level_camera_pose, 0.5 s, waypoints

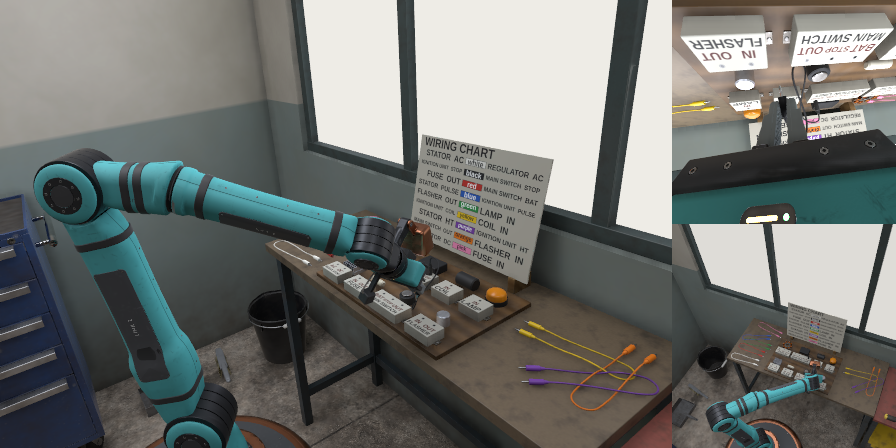R 126 558 921, 44 76 48, -74 0 67, 9. Base. Camera 658, -4 39 92, 100 10 0
R532640480544576548426500567009 B500500500

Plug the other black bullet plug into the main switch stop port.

R520640492573548550443500582000
